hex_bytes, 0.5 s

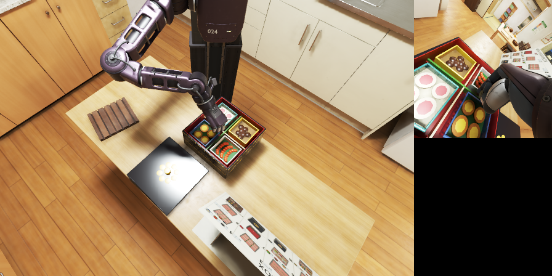R 55 728 428, 0 100 0, 73 0 -69, 0, tips 18 37 68, 14 40 105, 5 37 63, -9 34 56, -19 33 50. Base. Camera 879, 1 89 46, 100 -2 0

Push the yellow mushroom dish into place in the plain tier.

B938C8902800800800FFF800800800800800800800800800800800800800800800800800800
